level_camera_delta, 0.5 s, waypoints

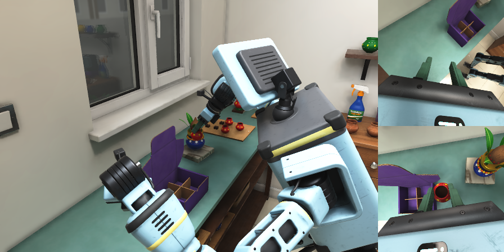R 32 499 1112, -53 82 22, 39 0 92, 36. L -152 489 620, -7 76 64, 99 0 10, 44. Base. Camera 752, 0 40 92, 100 0 0

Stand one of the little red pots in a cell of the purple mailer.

R415584350501486504487 L500500500500500500500 B500500500
